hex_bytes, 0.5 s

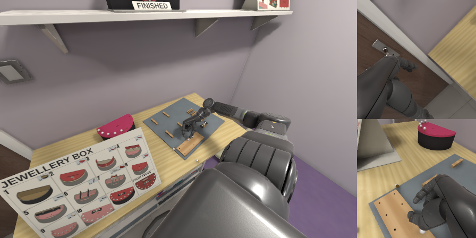R 65 574 443, -11 83 -55, -98 1 21, 8, tips 15 30 124, 16 63 125, 6 43 70, -10 41 62, -21 39 56. L -736 348 83, 1 100 -1, 35 -1 -94, 96, tips 15 13 123, 23 -104 125, 6 -106 126, -10 -40 66, -21 -39 59. Base. Head -47 43. Camera 629, 1 70 72, 100 -2 0

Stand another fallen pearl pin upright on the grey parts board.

9509098906C645FAA3E898008008008008008008037FA82080280381A7F980081B8018067FD800800800000800800800800800800800800800800800800800800800800800800800800
